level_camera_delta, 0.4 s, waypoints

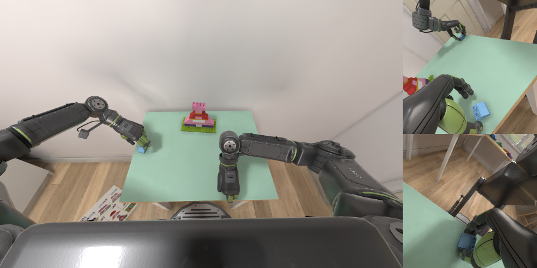R 113 576 128, 1 100 0, 3 -1 -100, 26, tips 15 26 124, 24 66 126, 6 67 125, -10 42 56, -22 41 52. L -288 539 315, 1 100 0, -96 1 29, 54, tips 15 -12 124, 24 -81 125, 7 -82 125, -10 -41 66, -21 -39 59. Base. Head -1 55. Camera 1342, 0 82 57, 100 0 0

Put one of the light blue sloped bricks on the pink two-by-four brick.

R480427549500553501486t503526491i498486495m499487495r500500500l501499501 L500500500500500500501t500500500i500500500r500500500l501500500 B500500500 E499499
